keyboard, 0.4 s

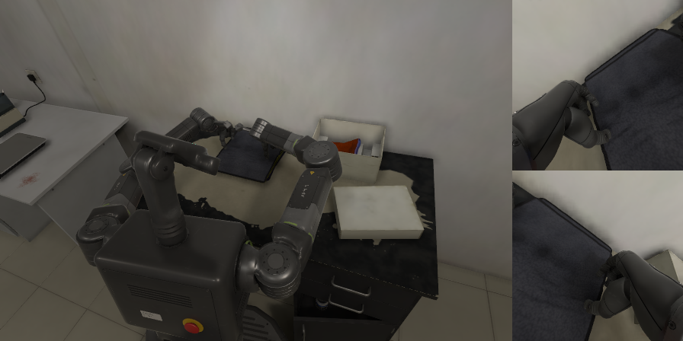R -23 810 939, -4 100 3, 42 -1 91, 32, tips 15 15 125, 15 79 125, 6 44 74, -10 40 66, -21 39 59. L -206 807 1023, 6 100 0, -42 2 -91, 32, tips 15 -15 125, 15 -78 125, 6 -44 74, -10 -40 67, -21 -39 60. Base. Camera 870, -7 70 71, 99 10 0

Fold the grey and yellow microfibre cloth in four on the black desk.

R> d4 f16 s1 x7 thumb 0 6 0 index 0 -5 1 L> a1 f18 w2 x8 thumb 0 -6 0 index 0 5 0
